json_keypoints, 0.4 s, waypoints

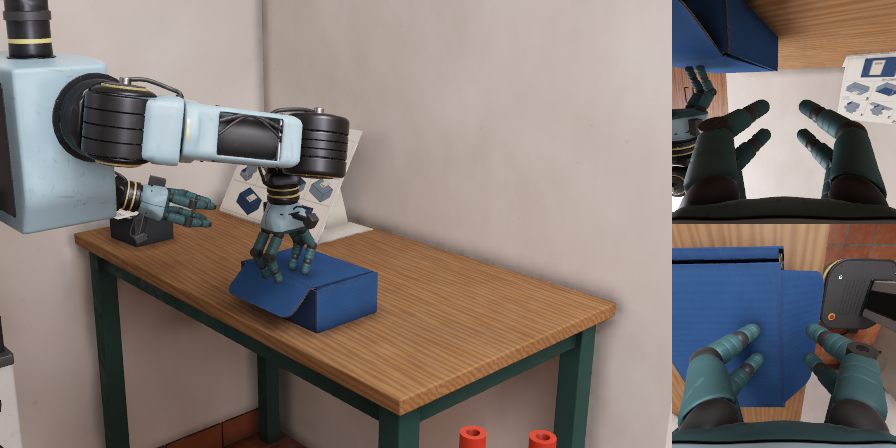R 469 -52 101, 1 0 -100, -100 -3 -1, 47, tips 19 -32 131, 19 30 131, -19 31 131, -19 -32 131. L 440 180 171, 89 -34 -30, 35 94 -2, 30, tips 19 23 131, 19 -23 131, -19 -23 131, -19 23 131. Base. Camera -406 -1219 611, 63 73 -28, 76 -65 0
{"right": {"points": [467.8, -52.0, 220.9, 501.8, -50.7, 101.1, 435.2, -52.6, 100.7], "thumb": [19.0, -32.4, 130.5], "index": [18.6, 30.5, 130.6], "middle": [-18.6, 30.9, 130.6], "ring": [-18.6, -32.2, 130.6]}, "left": {"points": [333.1, 220.9, 206.5, 448.8, 203.1, 170.1, 431.2, 156.6, 171.2], "thumb": [18.8, 23.1, 131.2], "index": [18.6, -22.8, 131.1], "middle": [-18.6, -23.2, 130.9], "ring": [-18.6, 23.3, 131.0]}, "base": [0.0, 0.0, 0.000]}

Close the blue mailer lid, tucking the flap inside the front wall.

{"right": {"points": [469.0, -52.1, 216.6, 508.8, -50.7, 96.5, 428.8, -53.1, 96.7], "thumb": [17.9, -40.1, 131.8], "index": [18.6, 36.2, 131.0], "middle": [-18.6, 36.5, 131.1], "ring": [-18.6, -40.6, 131.2]}, "left": {"points": [333.9, 221.1, 206.1, 449.6, 203.3, 169.6, 432.0, 156.6, 170.8], "thumb": [18.8, 23.4, 131.5], "index": [18.6, -23.5, 131.0], "middle": [-18.6, -23.2, 130.8], "ring": [-18.6, 23.4, 130.9]}, "base": [0.0, 0.1, 0.000]}
